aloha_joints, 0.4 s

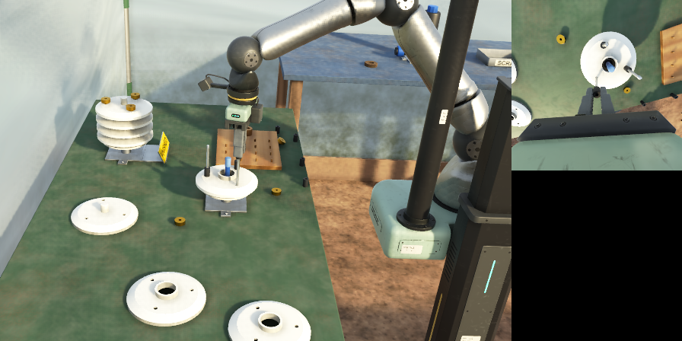R joints -68 35 40 85 -23 68 35, 0 565 164, 0 0 -100, 97 -24 0, 13. Torso joints 494. Base. Camera -1235 608 774, 88 -6 -47, -3 -100 6
[-1.184, 0.617, 0.690, 1.478, -0.408, 1.190, 0.609, 0.12, 0.494, 0.000, 0.000, 0.000]

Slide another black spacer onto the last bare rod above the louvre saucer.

[-1.191, 0.637, 0.678, 1.503, -0.421, 1.148, 0.619, 0.00, 0.494, 0.000, 0.000, 0.000]
